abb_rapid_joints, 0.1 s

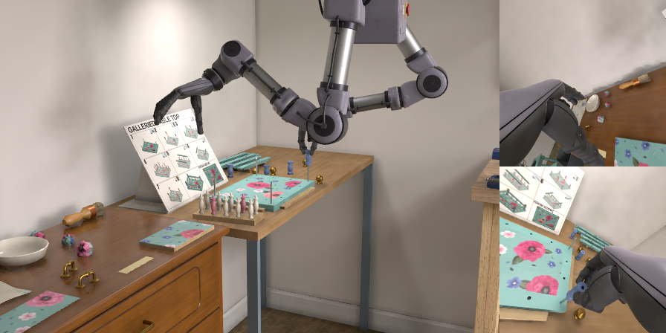R joints -41 2 119 -23 -46 44, 244 -324 133, 4 1 -100, 86 -50 3, 13, tips 15 32 124, 22 60 126, 5 61 125, -12 43 56, -28 40 51. L joints 0 8 130 155 87 -164, 466 288 316, 12 34 -93, -88 -40 -26, 96, tips 15 12 123, 26 -105 124, 5 -106 125, -16 -106 122, -40 -102 103. Torso joints 667. Base. Camera -216 1869 604, 29 -93 -23, -96 -29 -1
T_ROB_R: MoveAbsJ [-41.3,1.9,119.5,-23.3,-45.8,43.9], vmax, fine, tool0;
T_ROB_R: g_MoveTo 13.5;
T_ROB_R: Set_thumb [15.2,31.7,124.1];
T_ROB_R: Set_index [21.5,59.7,125.9];
T_ROB_R: Set_middle [5.0,60.7,124.9];
T_ROB_R: Set_ring [-11.8,43.3,55.6];
T_ROB_R: Set_little [-27.7,40.0,50.5];
T_ROB_L: MoveAbsJ [0.0,8.0,130.0,154.9,86.8,-164.1], vmax, fine, tool0;
T_ROB_L: g_MoveTo 96.0;
T_ROB_L: Set_thumb [15.0,12.0,123.1];
T_ROB_L: Set_index [25.9,-105.4,124.4];
T_ROB_L: Set_middle [5.0,-106.2,125.3];
T_ROB_L: Set_ring [-16.1,-106.3,121.7];
T_ROB_L: Set_little [-39.7,-102.0,103.2];
Set_torso [667.2];
Set_base [0.0,0.0,0.0];

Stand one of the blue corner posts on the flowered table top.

T_ROB_R: MoveAbsJ [-41.0,1.9,118.0,-23.7,-44.7,44.5], vmax, fine, tool0;
T_ROB_R: g_MoveTo 0.1;
T_ROB_R: Set_thumb [16.4,45.6,120.1];
T_ROB_R: Set_index [20.6,51.9,123.5];
T_ROB_R: Set_middle [5.0,54.8,122.3];
T_ROB_R: Set_ring [-11.6,43.4,55.6];
T_ROB_R: Set_little [-27.5,40.1,50.4];
